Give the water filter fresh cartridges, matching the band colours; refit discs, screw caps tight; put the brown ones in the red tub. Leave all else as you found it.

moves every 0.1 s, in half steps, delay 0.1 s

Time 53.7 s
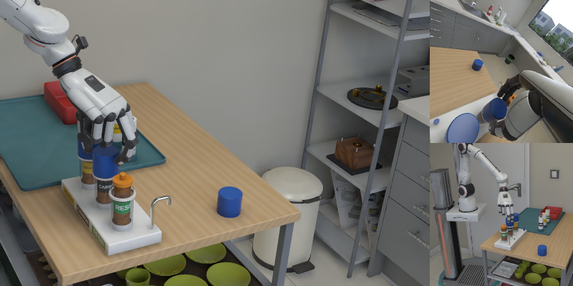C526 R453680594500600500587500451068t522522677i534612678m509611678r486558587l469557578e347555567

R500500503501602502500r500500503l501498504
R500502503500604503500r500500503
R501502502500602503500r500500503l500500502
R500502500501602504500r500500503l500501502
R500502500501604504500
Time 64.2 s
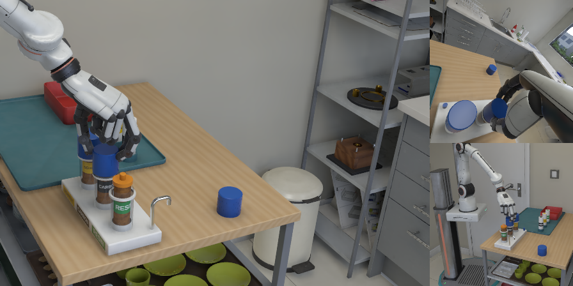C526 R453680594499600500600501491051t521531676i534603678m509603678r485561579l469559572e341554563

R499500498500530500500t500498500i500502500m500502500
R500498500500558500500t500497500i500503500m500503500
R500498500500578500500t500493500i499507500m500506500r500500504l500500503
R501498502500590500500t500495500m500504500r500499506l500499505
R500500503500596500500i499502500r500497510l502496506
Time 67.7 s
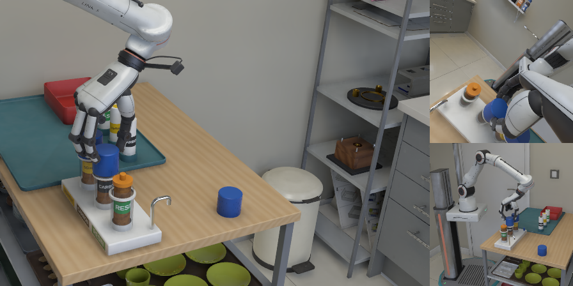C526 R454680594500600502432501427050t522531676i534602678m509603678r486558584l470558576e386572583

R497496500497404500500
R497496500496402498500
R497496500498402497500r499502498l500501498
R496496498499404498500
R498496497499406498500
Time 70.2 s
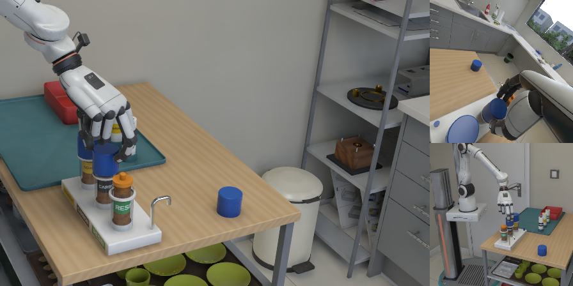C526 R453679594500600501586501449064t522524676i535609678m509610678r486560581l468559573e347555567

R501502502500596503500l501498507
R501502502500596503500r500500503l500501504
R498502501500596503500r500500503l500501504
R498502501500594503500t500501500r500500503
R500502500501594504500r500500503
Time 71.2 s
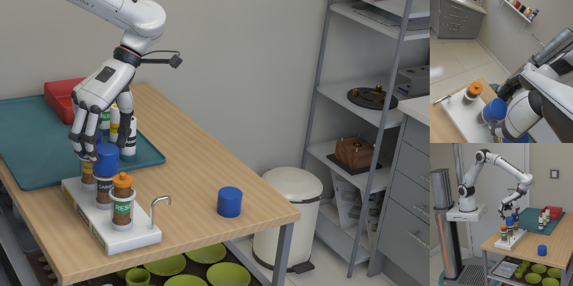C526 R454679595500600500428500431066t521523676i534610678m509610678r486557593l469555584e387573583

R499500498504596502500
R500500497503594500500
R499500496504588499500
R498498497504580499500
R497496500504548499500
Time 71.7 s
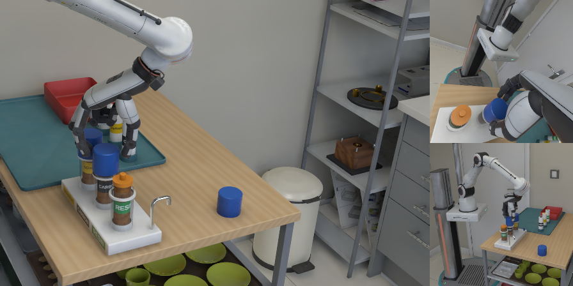C526 R454679594500600499401500514066t521523676i534610678m509610678r486557594l470555585e394576574

R498498501504516499500
hold
hold
Rt500503500i500497500m500496499
R499498498502498499500t500508500i500491500m500491499
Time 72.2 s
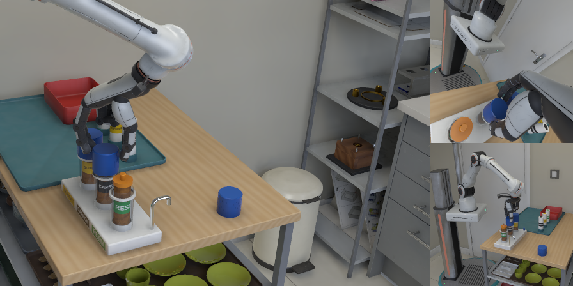C526 R454679594500600500406500535066t521523676i534610678m509610678r486557594l470555585e393575571

Rt500512500i500488500m500487500
R497498500500492500500t500511500i500489500m500490500
R497498500499462498500t500503499i500498499m500499499r500500499l500500499
R499500498499428498500t501518496i499493498m499494497r500501497l501501497
R500500500499408498500t502531491i498487496m499488494r500500496l501501496
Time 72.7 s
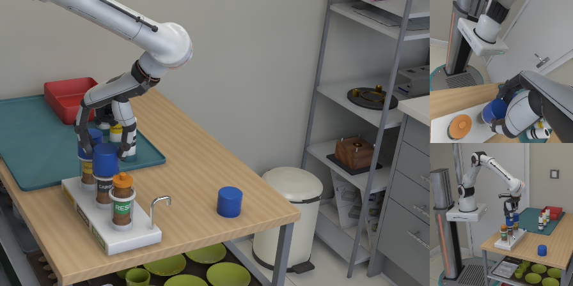C526 R454679594500600501403500522052t521529677i534603679m509602679r486557594l470555585e393575573

R498498501497398500500t503534491i498484496m499485495r500500496l501501496
R498498501496396501500t502535491i498481496m500482495r500500496l501501496
R498496501496396501500r500500496l501501496
R497496500496396498500r500501496
R497496500496394498500t502535490r500501496l500501497
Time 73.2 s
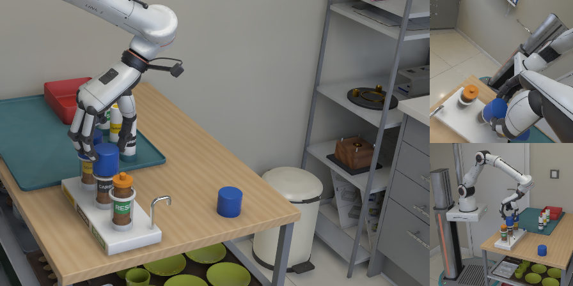C526 R454679594499600502425501434050t522531676i534602678m509602678r486557587l470557578e388573583

R497496500497394500500
R500496500497394500500r500501496l500501497
R499496498498396497500
R499496498498396497500r499501497l500501497
R499496498499396498500
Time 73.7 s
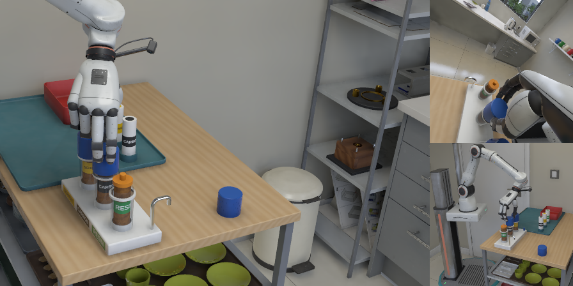C526 R454679594499600501515501401050t521531676i534602678m509602678r486558582l470558574e367562580

R499496498499398498500r499502499
R499496498499400496500
R499496498500406497500
R498498497500418497500r500502499
R498498497500430497500
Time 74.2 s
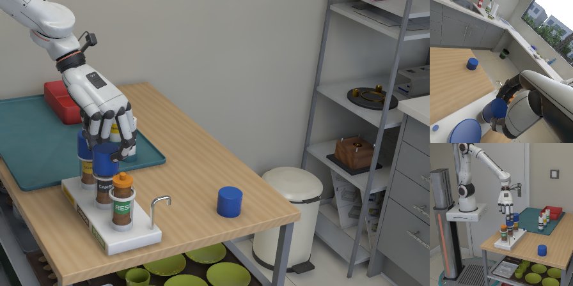C526 R454679594498600499590502457050t521531676i534602678m509602678r485560580l469559572e346555566

R498498497500444497500
R499498498502456499500
R499498498502466499500
R499498498502474499500
R499498498502478499500
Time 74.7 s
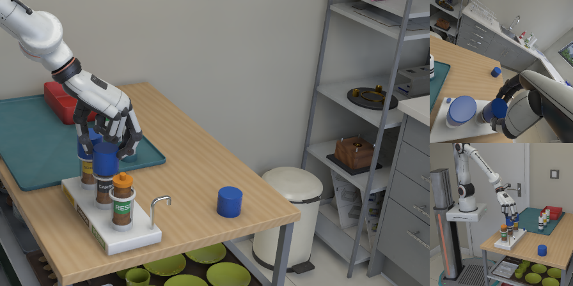C526 R454679594499600499600501506049t522531676i534602678m509602678r486561579l469559572e340554562

R499498498502480499500
R499500498502482499500
R499500498501484502500
R499498498501482502500
R497500500502482499500
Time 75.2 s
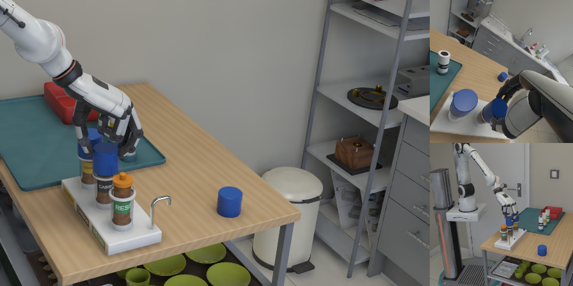C526 R454679594500600499597501525049t522532676i534602678m509602678r486561579l469559572e341554562

R497500500502480499500
R497498500500476500500
R498500501501472502500
R499500498501468502500
R499498498503460500500
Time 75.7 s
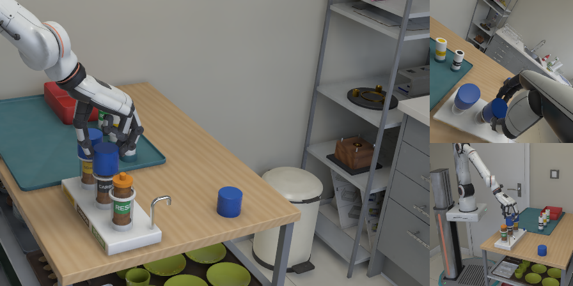C526 R454679594500600498589501545049t522532676i534602678m509602678r486561579l469559572e343554562

R500498500503452500500
R500498500501440502500
R500498500501428502500
R499498498501418502500
R499496498501406502500
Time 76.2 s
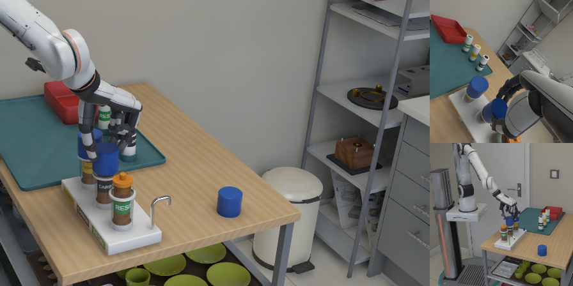C526 R454679594501600499554501584050t522531676i534602678m509602678r486561579l469559572e354556562

R500496500500400503500t501534490i497481495
R500494500501398504500
R499492498499402506500
R500490500498406504500
R500494500498430504500
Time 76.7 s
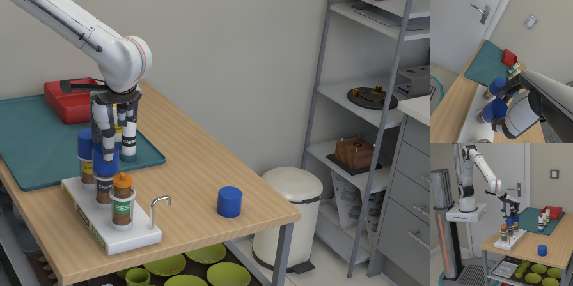C526 R454678594502600500464500593050t521531676i534602678m509602678r486561579l469559572e378564562

R500500500498468504500
hold
hold
hold
R497476500498510501500
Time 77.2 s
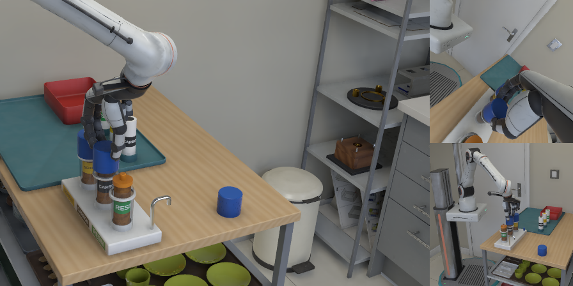C526 R454678594501600501436500577050t521531676i534602678m509602678r486561579l469559572e385569565

R497450500498524501500
R501428502500546500500
R508424507502566499500
R524446517502580499500
R541478526502586499500
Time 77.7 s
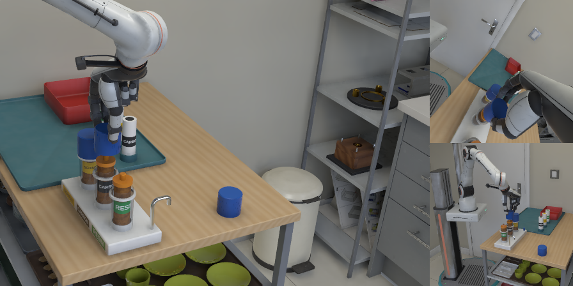C526 R456664595500600499465501594050t521531676i534602678m509602678r486561579l469559572e375563563

R548502531502584499500
R546514529502584496500
R544524529501580494500
R544528529501574494500
R545536531501568494500
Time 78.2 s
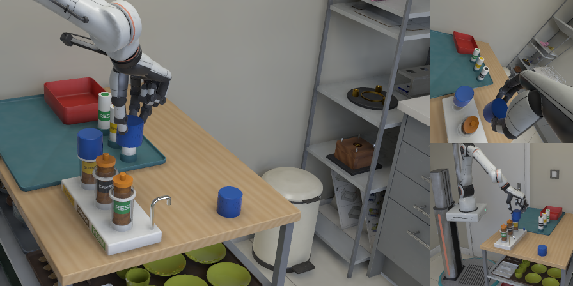C526 R468665602498600499543502590050t521531676i534602678m509602678r486561579l469559572e365559563

R544540529499562493500
R540544527499552493500
R541544529501544494500
R540544527499536496500
R538542526499530496500m500482494
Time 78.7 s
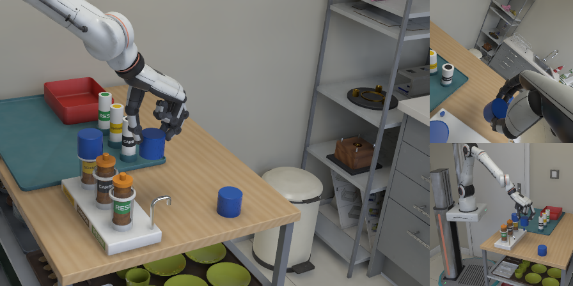C526 R480677610498600500585502553050t521531676i534602678m509602678r486561579l469559572e368560568

R538540526499526496500
R538542526499522496500
R537540527499520496500
R534540524499520496500
R533538522498520497500
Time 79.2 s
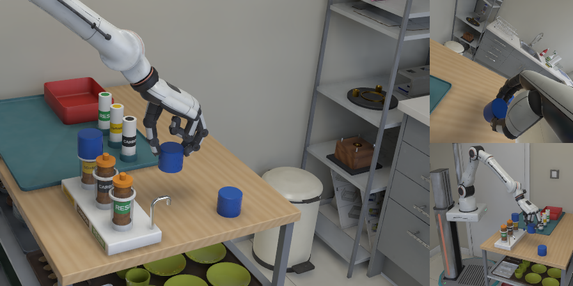C526 R491688617498600500595502531050t521531676i534602678m509602678r486561579l469559572e379566575

R533538519498520497500
R533538519499522496500
R532540518499526496500
R531546519500528497500
R526554517499530498500
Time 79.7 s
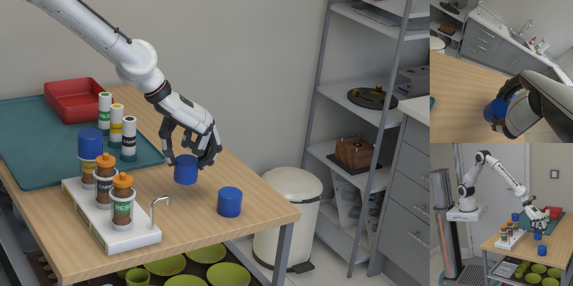C526 R500699622499600500600501509050t521531676i534602678m509602678r486561579l469559572e389575582

R515548509498526497500
R504534505498518497500
R498518501
R497508500499502498500
hold
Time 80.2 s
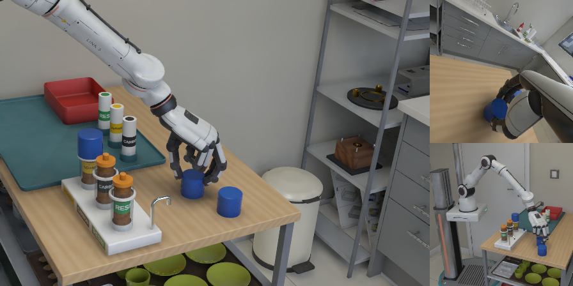C526 R504710625499600500599501489050t521531676i534602678m509602678r486561579l469559572e396583589

Rt503535491m500482493
Rt503528493i498485497m500485495
Rt501511498i499494499m500494498
Rt499500500i500501500m500501501
R499498498500502500500t499499500i500501500m500502500
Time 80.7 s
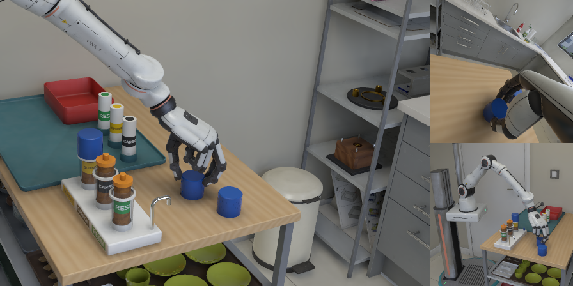C526 R504711625500600499599500489050t522530676i534602678m509602678r486561579l469559572e396583589

Rt500499500i500502500m500502500
R498498501t500499500i500502500m500502500
R498494501500502500500t500495500i500505500m500505500r500499501l500499501
R497478500500514500500t500490500i500510500m500510500r500496504l501498505
R496456498502530499500t500490500i500509500m500510500r500498504l500498504
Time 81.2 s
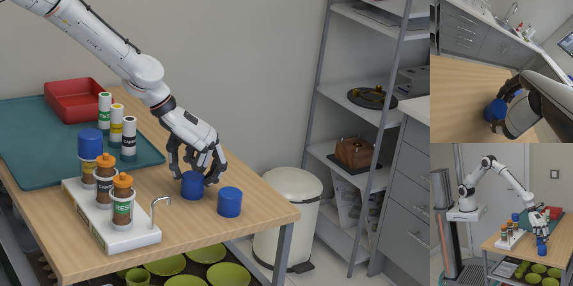C526 R504711625499600499599501488058t521527677i534606678m509606678r486561580l469559572e396583589

R485434497500550500500r500498509l501498508
R468420495498568501500m500502500
R447418494500578500500r500499504
R426430490498582501500r500500503l501500502
R422440488498586504500r500500503l501500503
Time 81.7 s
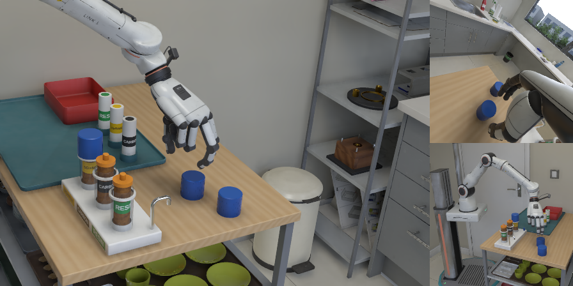C526 R498693624501600501580500440077t521517677i534615678m509615678r486558589l469556581e389579593

R426446490498588504500
R432452488499588506500r500500503
R436456490499588506500
R434460488499590506500
R429464488499594506500
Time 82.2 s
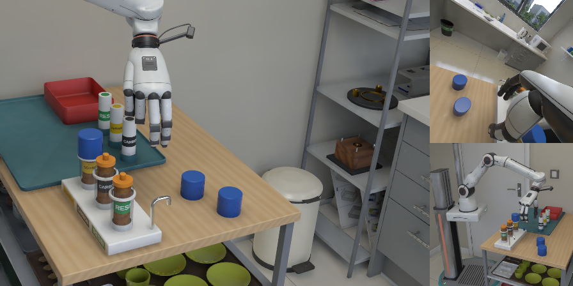C526 R479678621502600501509501400077t521517677i534615678m509615678r486557594l470556584e388580597

R426472487502594506500
R423482487502594506500
R424492484501594504500
R424500484501594504500
R429504485502592506500
